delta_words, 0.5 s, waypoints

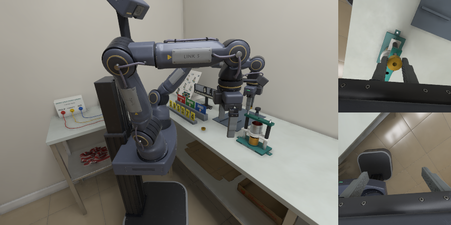R 172 274 460, 0 100 0, -7 0 -100, 110. L 408 367 782, 0 100 0, 69 0 73, 29. Base. Camera 588, -3 43 90, 100 6 0

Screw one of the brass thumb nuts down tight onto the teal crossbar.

R right 0 L down 20 away 1 tipaway 0 close 5 B500500500
